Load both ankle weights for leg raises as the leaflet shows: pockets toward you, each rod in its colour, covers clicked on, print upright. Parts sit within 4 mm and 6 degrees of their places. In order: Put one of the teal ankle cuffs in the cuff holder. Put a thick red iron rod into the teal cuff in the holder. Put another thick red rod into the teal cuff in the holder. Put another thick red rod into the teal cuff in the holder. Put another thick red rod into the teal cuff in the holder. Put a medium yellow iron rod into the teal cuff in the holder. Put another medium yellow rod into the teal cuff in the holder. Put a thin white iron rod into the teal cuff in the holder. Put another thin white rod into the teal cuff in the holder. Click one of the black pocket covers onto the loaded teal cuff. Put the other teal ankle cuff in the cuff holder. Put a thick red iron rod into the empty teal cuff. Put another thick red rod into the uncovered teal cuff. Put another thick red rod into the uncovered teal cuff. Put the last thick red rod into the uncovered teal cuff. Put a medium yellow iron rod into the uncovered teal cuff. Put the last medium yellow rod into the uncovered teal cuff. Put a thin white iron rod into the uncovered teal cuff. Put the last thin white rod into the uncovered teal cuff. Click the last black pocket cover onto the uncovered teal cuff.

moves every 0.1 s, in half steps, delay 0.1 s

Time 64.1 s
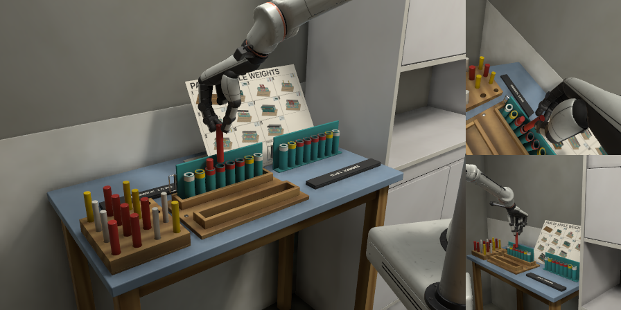C523 R491590514497600502419497558008t522552676i534581678m508579678r486561579l469559572e601493439

Rt500509497m500496498
hold
hold
R502502500
R500510500
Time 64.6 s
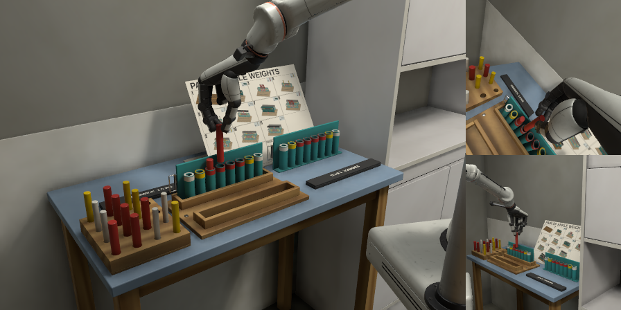C523 R491589514497600502419497558008t521551676i534581678m508579678r486561579l469559572e601493439

R500520500
R502526500
R502538500
R502548498
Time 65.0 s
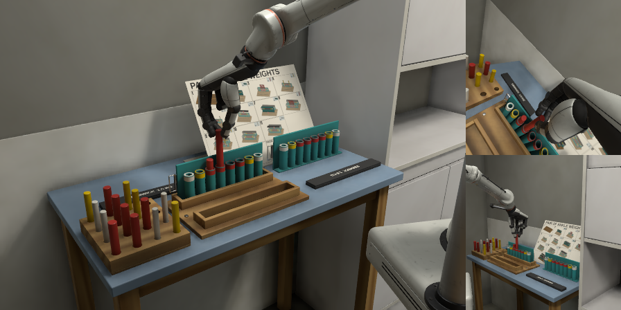C523 R491594515498600502419497558008t521551676i534581678m508579678r486561579l469559572e600493441

R502550498
R504542497502500502500
R504524499
hold
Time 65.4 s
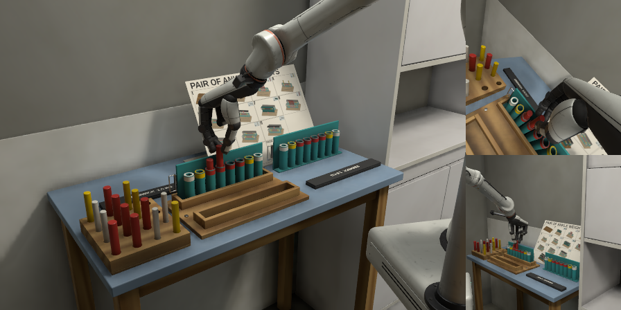C523 R491605515497600502419497558008t521551676i534581678m508579678r486561579l469559572e597495443

hold
Ri499494498m500497499
R502498498t500507498i499495498m500498499
R502496498t500502500i500498500m500499500
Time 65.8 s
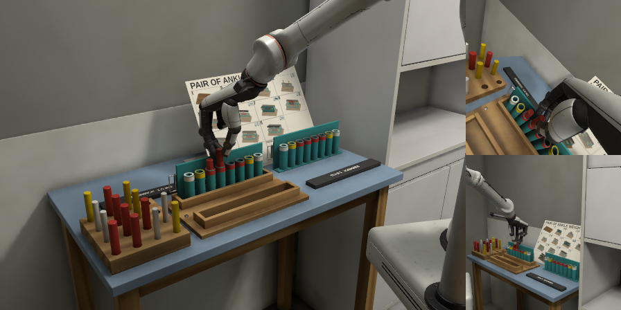C523 R491606515497600503419496558008t521551676i534581678m508579678r486561579l469559572e596495443

Rt500499500i500501500m500501500
R502494500t500499500i500502500
R500492498t500498500i500502500m500502500
R488488492t500496500i500505500m500506500r500499502l500499502
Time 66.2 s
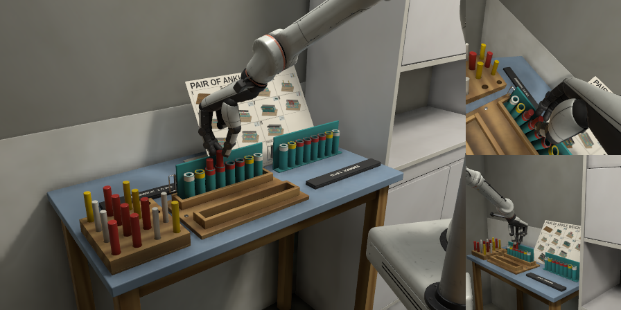C523 R491605515497600503419496558010t521550676i534583678m508581678r486561579l469559572e597495443

R473486482500498500500t500495500i500506500m500507500r500498506l501498505
R450490470498498498500t501496500m500506500r500498505l502496506
R433494461498498498500r500498509l501498507
R421498452500496500500r500500506
